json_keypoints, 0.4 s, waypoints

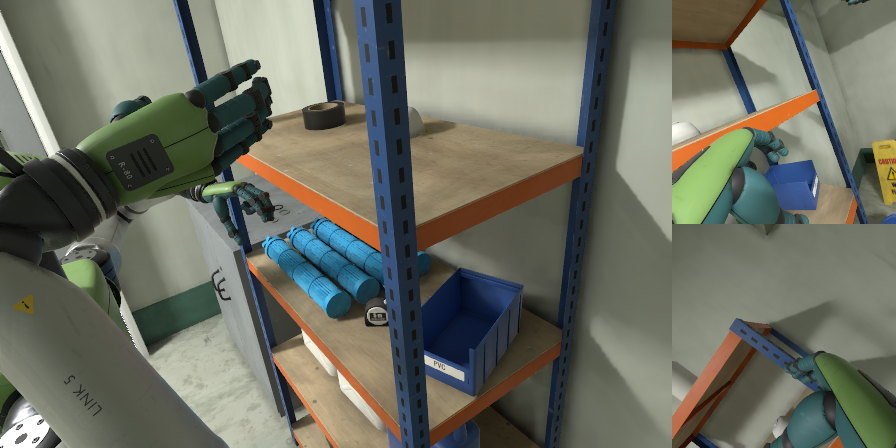R 321 -218 661, 43 89 14, 88 -45 12, 96, tips 15 -12 123, 21 106 124, 4 106 125, -13 107 122, -28 104 102. L 384 149 335, 24 -61 -76, -67 46 -58, 73, tips 15 -3 125, 24 -91 125, 6 -91 125, -10 -40 66, -21 -39 60. Camera 286 -677 717, 28 85 -44, 91 -38 -14
{"right": {"points": [269.2, -324.7, 643.1, 270.0, -191.8, 653.7, 372.6, -244.2, 667.3], "thumb": [14.9, -12.0, 123.1], "index": [21.1, 105.6, 124.2], "middle": [3.9, 106.3, 125.3], "ring": [-12.6, 106.7, 121.6], "little": [-28.2, 104.3, 102.2]}, "left": {"points": [356.0, 221.7, 425.6, 353.1, 170.2, 307.6, 415.9, 127.4, 361.5], "thumb": [14.9, -2.8, 124.5], "index": [23.6, -90.8, 125.5], "middle": [5.8, -91.0, 125.3], "ring": [-10.1, -40.3, 66.3], "little": [-21.4, -39.1, 59.9]}}

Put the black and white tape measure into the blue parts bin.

{"right": {"points": [269.5, -324.7, 643.0, 270.3, -191.9, 653.6, 372.9, -244.3, 667.2]}, "left": {"points": [401.4, 184.7, 343.1, 422.3, 162.3, 218.1, 455.0, 92.8, 270.7], "thumb": [15.1, -2.4, 124.5], "index": [23.5, -90.3, 125.4], "middle": [5.8, -91.2, 125.3], "ring": [-10.1, -40.4, 65.8], "little": [-21.1, -39.4, 59.7]}}
